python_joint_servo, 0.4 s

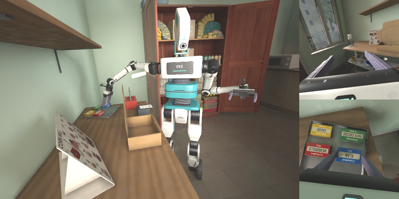R joints 79 124 -109 89 -102 48 55, 103 -782 845, 5 -36 -93, -99 -13 0, 99. L joints -40 -7 78 123 123 -82 102, 216 423 992, 95 -29 -7, -29 -96 -3, 128. Torso joints 375. Base. Camera 1228 134 1296, -90 -33 -30, -33 94 -6
right.servo_j([1.375, 2.163, -1.899, 1.546, -1.779, 0.846, 0.968])
right.gripper.move(0.099)
left.servo_j([-0.705, -0.114, 1.353, 2.142, 2.147, -1.433, 1.778])
left.gripper.move(0.128)
torso.move(0.375)
base.move(0.000, 0.000, 0.000)

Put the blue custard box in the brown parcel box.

right.servo_j([1.287, 2.241, -1.670, 1.781, -1.754, 1.058, 0.921])
right.gripper.move(0.096)
